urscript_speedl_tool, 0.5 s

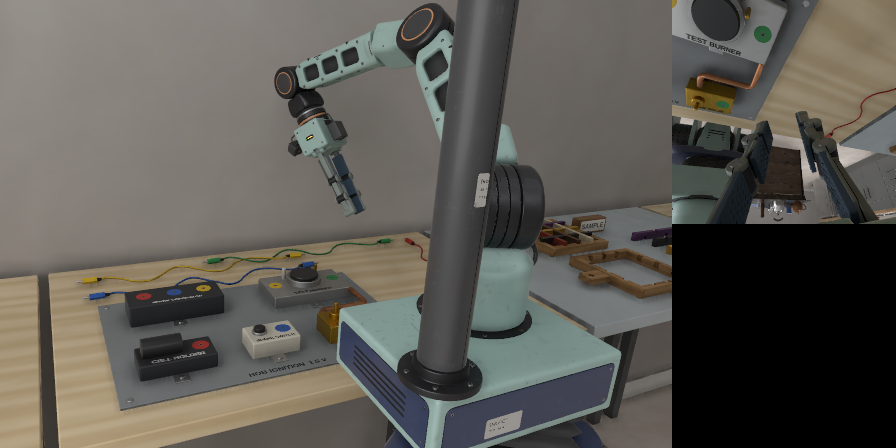R 52 334 1147, 46 81 -35, 46 12 88, 32. Base. Camera 524, 2 31 95, 100 -6 0

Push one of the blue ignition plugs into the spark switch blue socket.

speedl(in_tool([0.169, 0.048, -0.028, -0.87, -0.31, -0.80]), a=5)
rq_move(197)
set_base([0.000, 0.000, 0.000])
